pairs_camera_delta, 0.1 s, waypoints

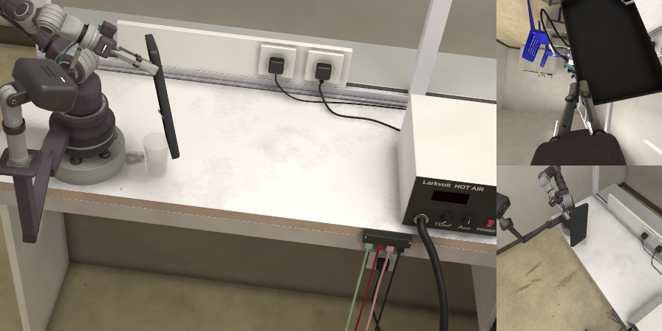R -181 -180 1473, 85 39 36, -20 -39 90, 2. Camera 1962, 7 -73 -68

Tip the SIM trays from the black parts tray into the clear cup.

position x=-2 y=+1 z=-1 rotation rx=-0.1 ry=-0.2 rz=+0.1 grip=-2
